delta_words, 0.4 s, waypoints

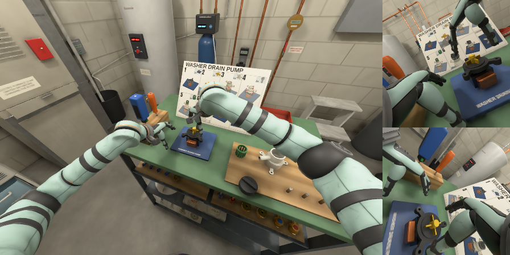R 8 365 410, 1 100 3, -40 -2 92, 81, tips 13 -9 103, 20 86 105, 6 90 105. L -107 423 395, 39 91 12, -21 22 -95, 81, tips 13 10 103, 18 -89 104, 3 -90 105. Base. Head 10 32. Camera 478, -2 68 73, 100 3 0

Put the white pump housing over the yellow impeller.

R right 98 up 6 near 40 tipaway 0 close 20t500512501i500490500m500488500 L right 1t500500500 B500500500
